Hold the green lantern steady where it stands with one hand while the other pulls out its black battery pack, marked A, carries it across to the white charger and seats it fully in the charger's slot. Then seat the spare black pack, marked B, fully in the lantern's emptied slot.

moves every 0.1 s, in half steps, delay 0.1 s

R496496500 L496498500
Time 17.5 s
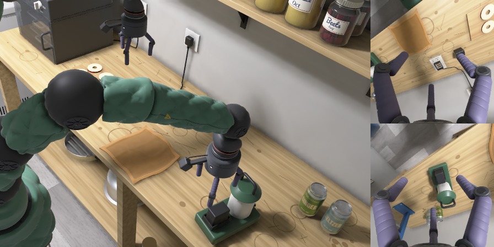C542 R541692402500600500430500571102e463601373 L475673522500600500430500571102e392606492

hold
L496502500
R497494499e501512502 L496510500e505518502
Re499520503 L497518499e505526502
Re496528502 L497524499e505536502
Re496530502 L497530499e505540502
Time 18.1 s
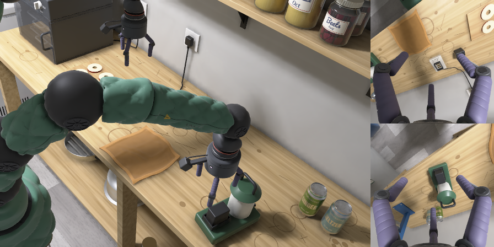C542 R541692402500600500430500571102e462603373 L475675522500600500430500571102e393609492

Re496534500 L496534500e505544502
Re494538501 L496542500e505550502
Re494544501 L496546500e505554502
Re494546501 L496550500e505558502
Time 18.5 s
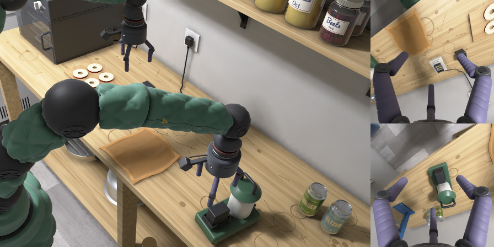C542 R541691402500600500430500571102e461606373 L475680522500600500430500571102e392613492

Re494548501 L496552500e505560502
Re495550503 L497554499e505560502
Re497550504 L497554499e505560502
Re497550504 L497554499e505558502
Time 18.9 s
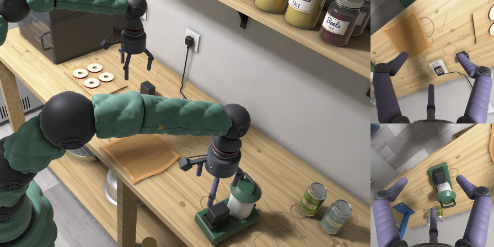C542 R541691402500600500430500571102e459614373 L475689522500600500430500571102e393622492

Re499548503 L496554500e505558502
Re499550503 L496550502e504556503
Re500552504 L496546502e505558502
R496498502e500552504 L497542499e504556500
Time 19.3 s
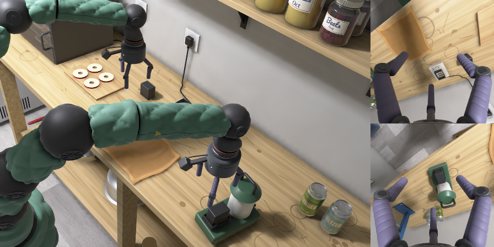C542 R541691402500600500430500571102e458621373 L475698522500600500430500571102e393631492

Re503546505 L497538499e504550500
Re503536505 L497530499e504542500
Re505528504 L496524500e505532502
R497498499 L496516500e505524502
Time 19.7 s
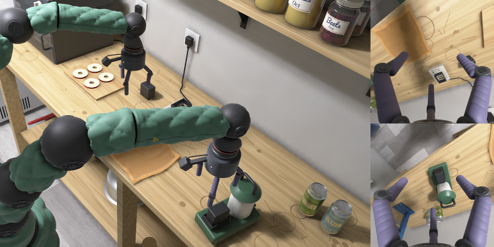C542 R541691402500600500430500571102e458629373 L475706522500600500430500571102e393640492

L496510500e504516503
hold
hold
hold
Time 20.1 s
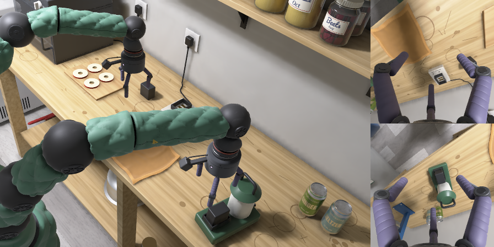C542 R541692402500600500430500571102e458631373 L475708522500600500430500571102e392641492

hold
L497496499
R499498503502502499500 L503498489504504500500
R502498504502504499497 L510500476510508501496
R503500505501506497500 L521502452518514504500
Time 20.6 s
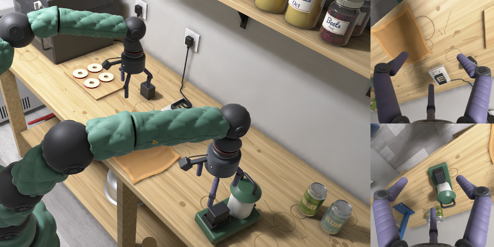C542 R541692402500600500430500572102e458631373 L475708522500600501430499572102e393641492

R506500506503506496494 L533504432526520506492
R510500510503510496500 L542506415533526507500
R515500515505512497500 L548508405536528508489
R519502517507516496495 L550508404537530505500
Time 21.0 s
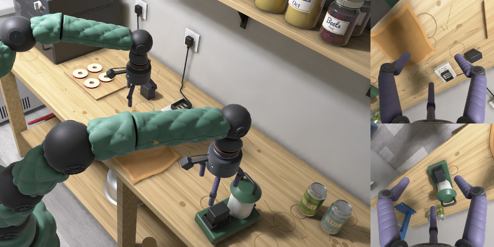C542 R543692403501600501433500575096e458631373 L481709511497599515439486578092e396640485

R520504519506516494491 L550508404539532504496
R521504521508518493500 L550510404538532502500
R521504521508518493496 L550508404538532502497
R523504521508518493500 L550510404536532503500
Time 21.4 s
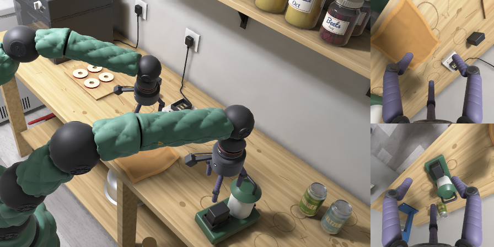C542 R546693406504600505440498580085e460632375 L490711496499593536454467582085e403640473

R523504521508518493495 L549510407537534500497
R523504521508518493500 L549508407536534499500
R523504521508518493496 L547510408536536499496
R523504521506520494500 L549510407534536500500
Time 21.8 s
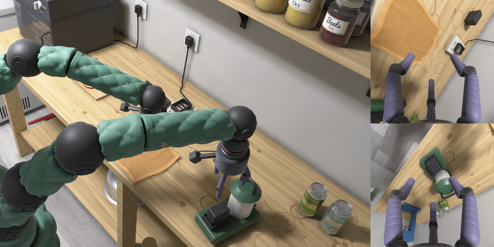C542 R551694410508599509449497586076e462633376 L499713481506584554470450581079e409642461

R525504521506520494495 L549512407533536498497
R523504521508520493500 L550512409533536498500
R523504521508518493496 L548514409534536495497
R523504521508518493500 L548514409534538495500
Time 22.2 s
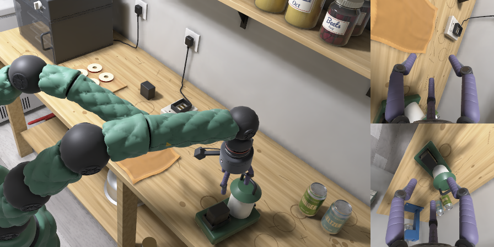C542 R556696413513599512460494591066e464635377 L509715464520571568487433573071e415648446

R523504521508518493496 L548514409531538494497
R523504521508520493500 L548514409531538494500
R523502521508520493497 L548516409531538494500
R523502521508520493500 L547516408531540494500
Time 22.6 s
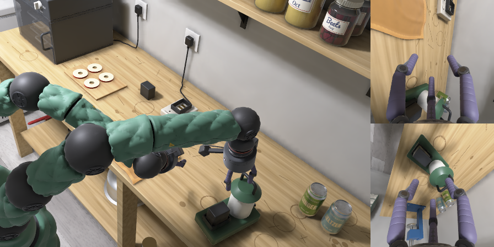C542 R559697417516598514468492594060e466636378 L516718452534559573498423563069e417652438

R523504521508518493500 L547518408531540494496
R523504521508518493500 L547518410529540495500
R522504520506518494497 L547518410529540495500
R524502519506518494500 L547518410529540495500
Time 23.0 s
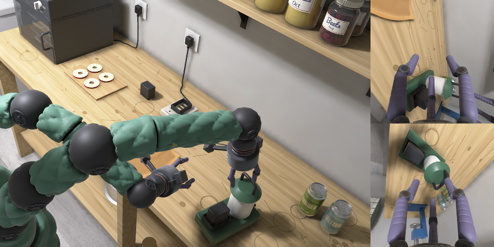C542 R564698420521596516478489597057e468638380 L525721437551546573509413548065e420658428

R521502518506518494500 L544516414527538494500
R514500513 L532512437520528496500
Le500532484
R499496503501502497500 L502500487504508498500
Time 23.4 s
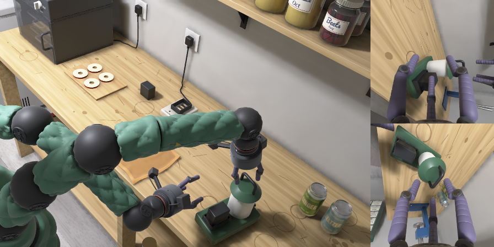C542 R567699423525595517486486598056e469639381 L532724425565535567515407533065e421665421

Le494520501
L496496500e490524503
Le494530501
Le489534501
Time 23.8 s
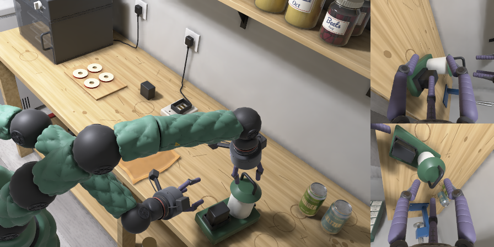C542 R567699423525595517487486598056e469639381 L532725424567534566515407532065e420668420

hold
Le493538499
R501498502502504499500 L506502483506508499500
R508500510504508498500 L521510454514520497500e498554483
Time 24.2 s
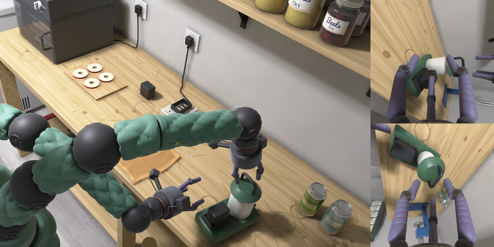C542 R567699423526595517487486598056e469639381 L533724423567533566515406532065e418673421

R513500511505510497500 L534514429520530496500e503558473
R511498512504510495500 L540516419525536495500
R509498509503508496500 L536514428522534495500
R507498508503506496500 L526512444519528497500
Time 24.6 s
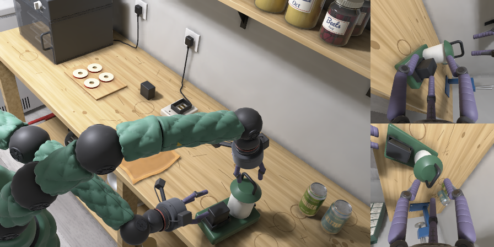C542 R570700424528594518492484598056e470640382 L538727413577526558518404519065e418679417

R504498507502506499500 L515508465
L507500480506510499500
hold
hold
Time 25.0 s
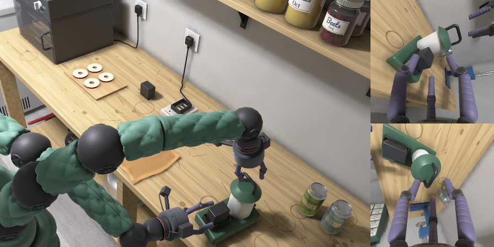C542 R571700425529594518495483598056e471640383 L542729407583521552518402511065e419683415

hold
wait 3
R495494498 L494494501
R493492499
L494492501
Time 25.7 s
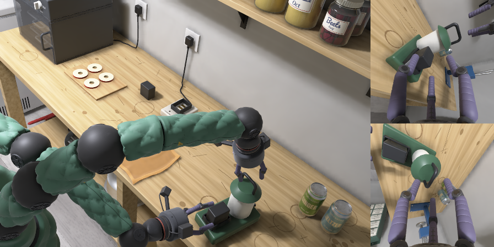C542 R570700425529594518495483598056e471640383 L541728407583521551518402511065e419683416

hold
L496494502
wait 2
R498502501499500498497 L503500505
R502510504499500498489 L512504509499498498500
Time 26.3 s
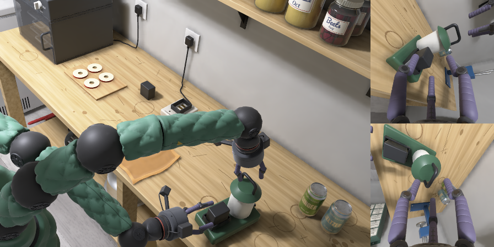C542 R570700425529594518495483598056e470640383 L541728408583521551518402511065e419683416

R506524506 L527514520
R512534509502498499484 L538522527
R515542510 L545524532
R515542510502500499487 L544522530
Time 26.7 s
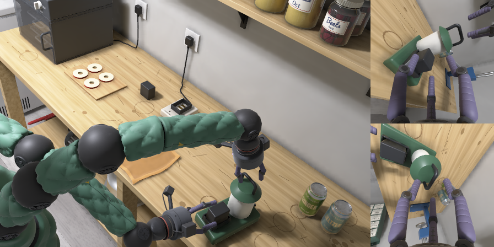C542 R572704426529594518494483598043e472642384 L546731411583521552518402512065e423688417

R511538508500500500500 L540518526
R508534507 L534516525
R505526504 L526512518
R502518504 L517510514
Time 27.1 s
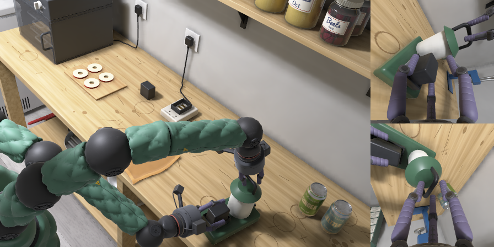C542 R574710428529594518494483598037e474644385 L552734415583521552518402511065e426694418

hold
hold
R496498502 L498496501
R496496502500500500463 L497496499499500498460
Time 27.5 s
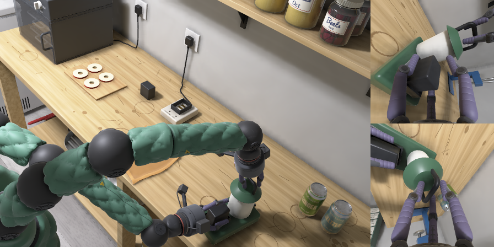C542 R575713428529594518494483598037e475645385 L555736416583521552518402511065e427697419

L497496499500500500460
L496496500500500500460
hold
L496496500500500500460
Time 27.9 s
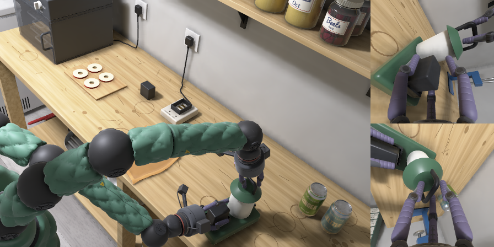C542 R575713428529594518494483598035e475645385 L555736416583521552518402512056e427697418

L496496502500500500460
L496496502500500500460
L496496502499500498460
hold
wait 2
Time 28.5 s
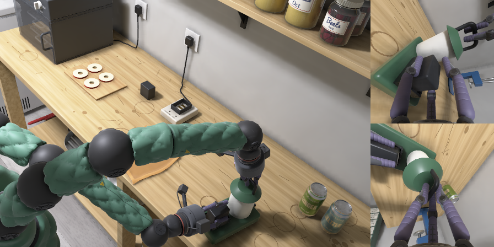C542 R575713428529594518494483598016e475645385 L555736416583521552517402512047e427697419

L496496500502500499500
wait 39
R497500499
R497504499
R497508499
R497512499
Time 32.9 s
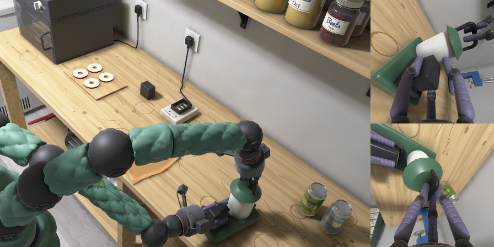C542 R575713428529594518494483598016e476645385 L555736416583520552517402511047e427697418

hold
hold
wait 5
L498488501
L498480501
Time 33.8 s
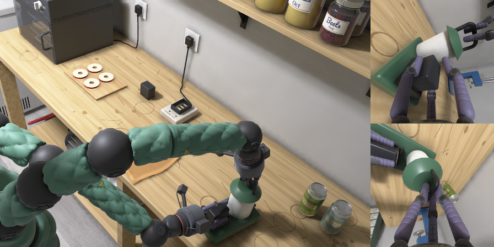C542 R575713428530594519494482598016e476645385 L555736416583520552517402511047e427697418

L498462501
L496450505
L484452534500498500500
L471464571
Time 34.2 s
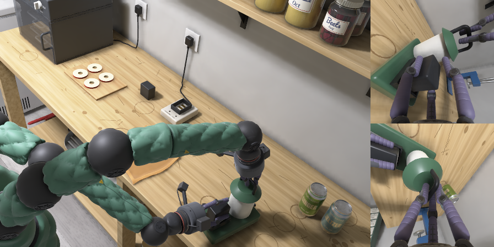C542 R575713428530594519494482598016e476645385 L555732417583520552517402511047e427695419

R496512500 L456478606500494500500
L450490625500494500500
L447496632500492500500
L449498635
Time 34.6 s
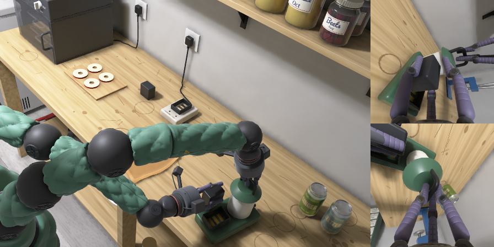C542 R575713428530594519494482598016e476645385 L549728430582520553517402511047e423684428

R496512500 L450498637500492500500
L453498638
L453500638498492501500
L457498638500492500500
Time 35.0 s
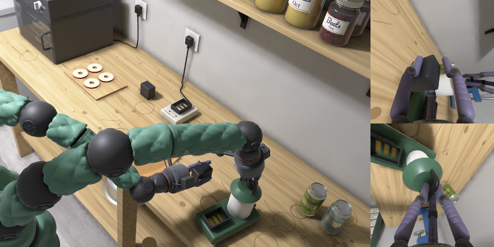C542 R575713428530594519494482598016e476645385 L541728452580520556516402512047e418676441

L460498639500492500500
L462498639500492500500
L466500642
L471498642500494500500
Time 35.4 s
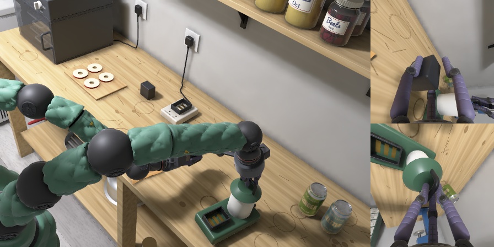C542 R575713428530594519494482598016e476645385 L534729477578521560516402513047e412671456

L473500642500494500500
L478498642500492500500
L480498641500492500500
L482498642
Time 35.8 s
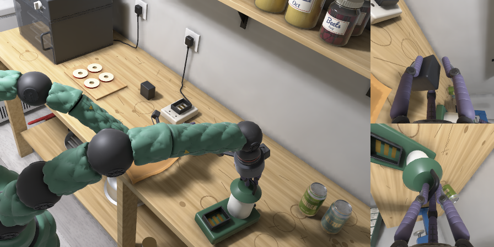C542 R575713428530594519494482598016e476645385 L530729500576521562516402514047e408671468

L485496643500494500500
L488498644500494500500
L490498644500492500500
L492498644
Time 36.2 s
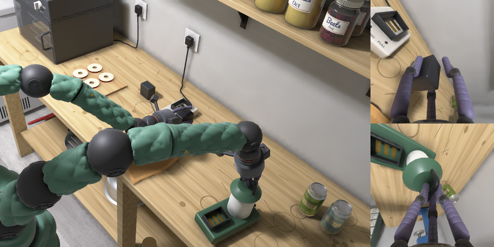C542 R575713428530594519494482598016e476645385 L528729520574521564515402514047e407672476

L495498640500494500500
L494498631500494500500
L496498605
L496496575500496500500
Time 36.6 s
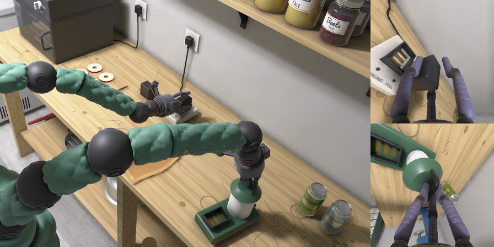C542 R575713428530594519494482598016e476645385 L527730543571521567515402515047e407676486

L496496543
hold
hold
hold
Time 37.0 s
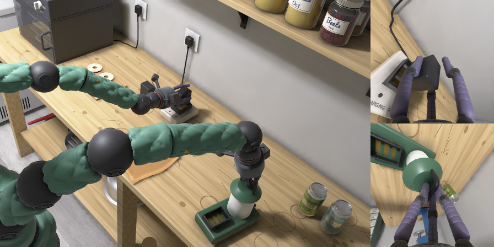C542 R575713428530594519494482598016e476645385 L527730553570521568515402515047e407679489

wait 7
L497498499
L498500501
L496506502
L496510502
L496516502
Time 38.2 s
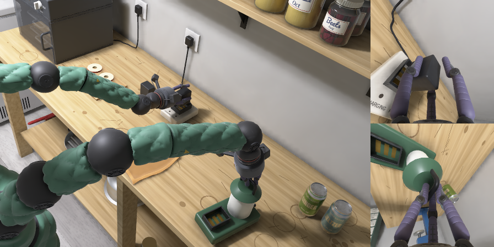C542 R575713428530594519494482598016e476645385 L526731553570521568515402515047e408680490

L497522499
L497528499502498499500
L497532499
L497528499
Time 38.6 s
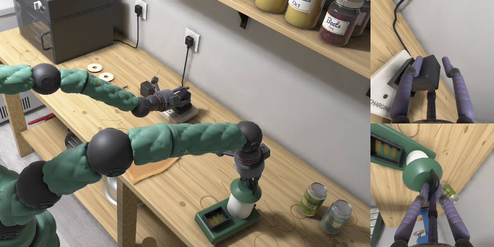C542 R575713428530594519494482598016e476645385 L526735553570521568515402515047e409683490

L497520499
hold
hold
L497504499
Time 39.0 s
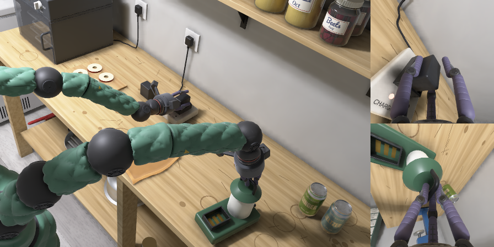C542 R575713428530594519494482598016e476645385 L526738553570520569514402514047e409685490

hold
hold
hold
hold
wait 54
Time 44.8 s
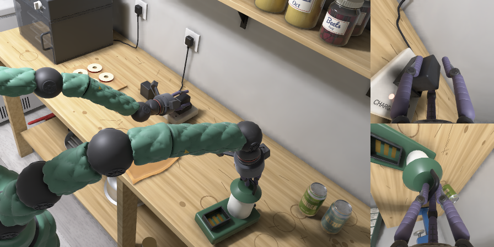C542 R575713428530594519494482598016e476645385 L526738553570520569514402514047e409685490

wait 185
R496504500 L497500499498502501516
R496498500498500501530 L497498499
R496496500 L497496499
hold
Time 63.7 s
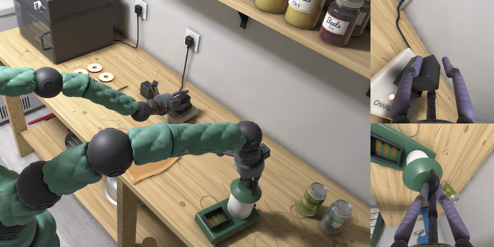C542 R575713428530594518494483598016e475645385 L526738553570520568515402514047e409684490

R496496500500500500500
hold
hold
hold
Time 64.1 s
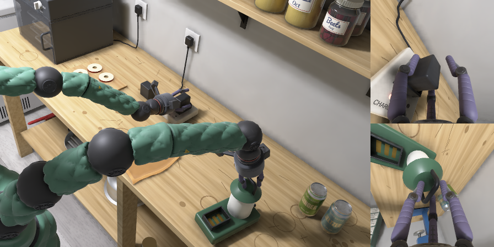C542 R575713428529594518494483598045e475645385 L527738553570521568515402514063e409684490

hold
R497494499 L495496498
R495484498 L489492492
R488470495 L479486482
R481446490 L463472466
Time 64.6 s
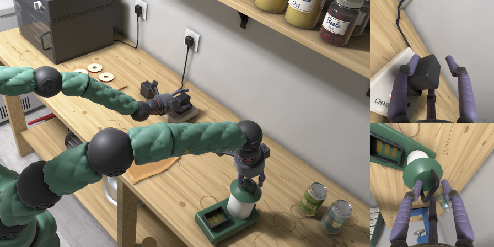C542 R575712428529594518494483598046e475645385 L526738552570521568515402514063e409684490

R471428493499500498504 L445462455
R454436521495496496500 L422452458500496500500
R440460556490492494508 L405450477500492500500
R428492590486488492500 L391454514500486500500
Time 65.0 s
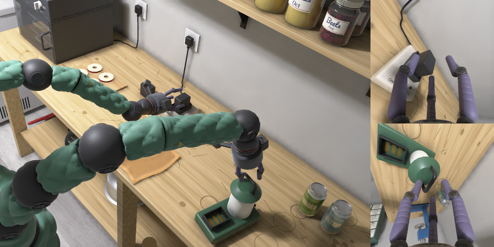C542 R569702430531594517492485599054e470639384 L515731545569520569514402514063e399673487

R427510608484486491504 L385460547500482500500
R426522614483486489500 L379464571500478500500
R425524617483484486504 L378466581500478500500
R425526617485484485500 L379466583500476500500
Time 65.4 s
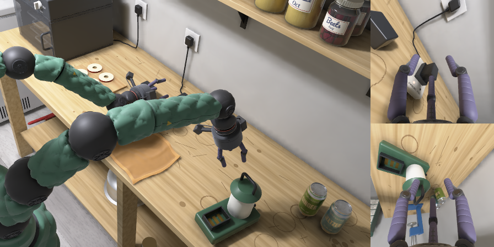C542 R557705448535593510484495599062e465637390 L497725554562520576513402516063e388665488

R425524617485482485504 L377466584500476500500
R426522618487482484500 L378466581500476500500
R425524617488480482505 L378466581500476500500
R426524618489480481500 L378466581500478500500
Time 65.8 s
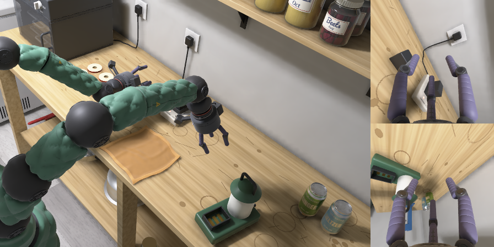C542 R547709464541591507475504597067e463636396 L480721565553520582511402517063e379661490

R425524617489478481504 L378464581500476500500
R426524618492478482500 L380464580500478500500
R426524618492476482505 L380464580500476500500
R426524618494476481500 L380464580500476500500
